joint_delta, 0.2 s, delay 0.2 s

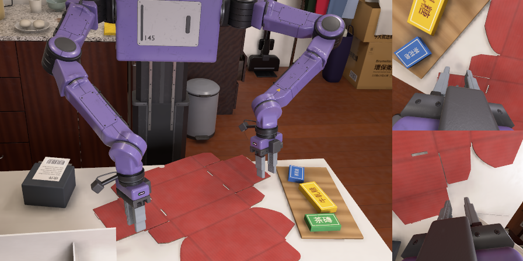R joints 79 17 70 57 -73 -62 -59, 633 -108 57, 18 10 -98, 86 47 20, 32. L joints 88 67 54 119 -106 -69 113, 414 303 57, 18 10 -98, 48 -88 -1, 38. Torso joints 832. Base. Camera 1526 -122 873, -85 15 -51, 13 99 7

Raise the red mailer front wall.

R443463510420481538454468 L451458486443443568510462 T499 B500500500
